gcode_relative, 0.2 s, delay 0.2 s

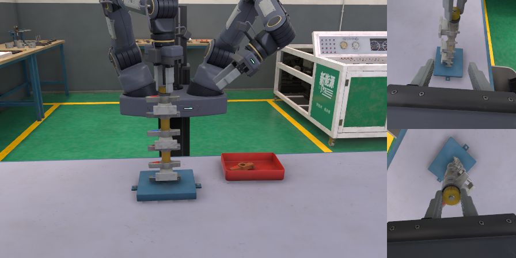R 570 -27 329, -1 0 -100, 69 72 0, 30. L 566 134 343, 1 -77 -64, -100 -2 0, 62. Base. Camera 1557 -2 548, -94 6 -33, 6 100 0

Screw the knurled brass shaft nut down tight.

T1 G91 G1 X0.1 Y0.6 Z-0.2 A-0.1 B0.2 C-21.5 S0.0
